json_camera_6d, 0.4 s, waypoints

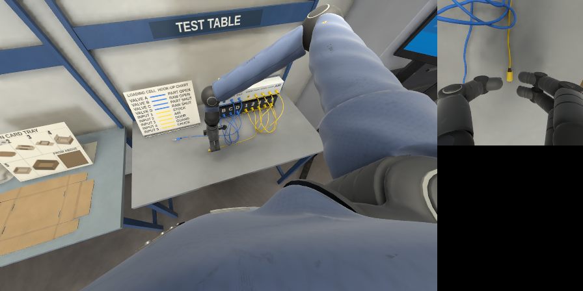R -39 -6 925, -2 54 84, 28 81 -51, 26, tips 0 -25 159, 15 24 160, -15 24 160. Base. Head -17 57. Camera 850, 0 -53 -84
{"arm": {"position": [-0.039, -0.006, 0.925], "rotation": [0.959, -0.225, 0.172, 0.282, 0.812, -0.511], "gripper": 0.026, "thumb": [0.000, -0.025, 0.159], "index": [0.015, 0.024, 0.160], "middle": [-0.015, 0.024, 0.160]}, "base": [0.000, 0.000, 0.000], "head": [-0.299, 1.001]}

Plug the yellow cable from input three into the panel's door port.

{"arm": {"position": [-0.042, 0.027, 0.980], "rotation": [0.949, -0.262, 0.177, 0.316, 0.803, -0.506], "gripper": 0.026, "thumb": [0.000, -0.025, 0.159], "index": [0.015, 0.023, 0.160], "middle": [-0.015, 0.024, 0.161]}, "base": [0.000, 0.000, 0.000], "head": [-0.297, 1.000]}
